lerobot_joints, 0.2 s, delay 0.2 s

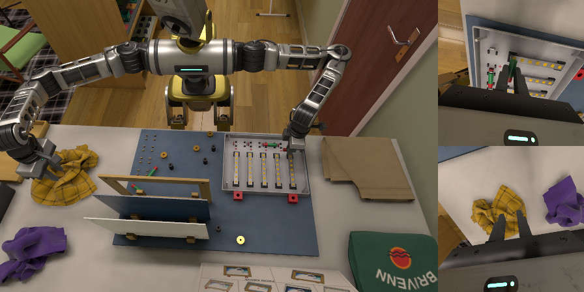R joints 93 65 -75 82 -91 108 -69, 459 -421 991, 0 1 -100, 100 -6 0, 24. L joints 107 92 -110 127 -93 88 -60, 308 368 874, 1 0 -100, 100 -10 1, 13. Torso joints 345. Base. Camera 807 95 1726, -52 0 -86, 0 100 0
{"right_j1.pos": 93.1, "right_j2.pos": 65.2, "right_j3.pos": -74.8, "right_j4.pos": 82.5, "right_j5.pos": -90.7, "right_j6.pos": 108.0, "right_j7.pos": -69.0, "right_grip.pos": 22, "left_j1.pos": 107.1, "left_j2.pos": 91.5, "left_j3.pos": -110.2, "left_j4.pos": 127.4, "left_j5.pos": -92.6, "left_j6.pos": 87.6, "left_j7.pos": -59.5, "left_grip.pos": 11, "t1.pos": 344.7, "forward.pos": 0.0, "left.pos": 0.0, "turn_left.pos": 0.0}

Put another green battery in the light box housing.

{"right_j1.pos": 93.0, "right_j2.pos": 65.2, "right_j3.pos": -74.8, "right_j4.pos": 82.5, "right_j5.pos": -90.7, "right_j6.pos": 107.9, "right_j7.pos": -69.0, "right_grip.pos": 22, "left_j1.pos": 108.7, "left_j2.pos": 101.1, "left_j3.pos": -116.4, "left_j4.pos": 135.2, "left_j5.pos": -98.2, "left_j6.pos": 86.9, "left_j7.pos": -58.1, "left_grip.pos": 0, "t1.pos": 345.1, "forward.pos": -0.1, "left.pos": 0.0, "turn_left.pos": 0.0}
